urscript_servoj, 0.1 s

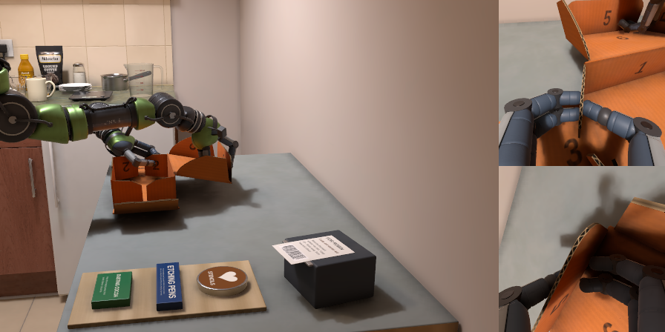R joints -20 15 79 8 -30 154, 680 -17 58, 46 0 -89, -73 -58 -37, 9, tips 0 -16 129, 12 17 130, -12 4 122. L joints 10 -18 101 66 -71 20, 494 142 40, 82 -26 -50, -32 -94 -4, 0, tips 0 7 128, 12 -8 130, -12 -7 130. Torso joints 658. Base. Camera 523 -1341 444, 15 95 -27, 99 -16 0
servoj([-0.3497, 0.2560, 1.3753, 0.1371, -0.5226, 2.6903]) # right
rq_move(237) # right
set_thumb([0.000, -0.016, 0.129]) # right
set_index([0.012, 0.017, 0.130]) # right
set_middle([-0.012, 0.004, 0.122]) # right
servoj([0.1775, -0.3104, 1.7706, 1.1551, -1.2475, 0.3493]) # left
rq_move(255) # left
set_thumb([0.000, 0.007, 0.128]) # left
set_index([0.012, -0.008, 0.130]) # left
set_middle([-0.012, -0.007, 0.130]) # left
set_torso([0.658])
set_base([0.000, 0.000, 0.0000])

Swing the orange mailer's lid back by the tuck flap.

servoj([-0.3355, 0.3004, 1.4844, 0.1589, -0.7610, 2.7104]) # right
rq_move(234) # right
set_thumb([0.000, -0.015, 0.128]) # right
set_index([0.012, 0.016, 0.129]) # right
set_middle([-0.012, 0.006, 0.123]) # right
servoj([0.1765, -0.3061, 1.7527, 1.1559, -1.2475, 0.3422]) # left
set_thumb([0.000, -0.005, 0.122]) # left
set_index([0.012, 0.004, 0.123]) # left
set_middle([-0.012, 0.008, 0.119]) # left
set_base([0.000, 0.000, -0.0001])
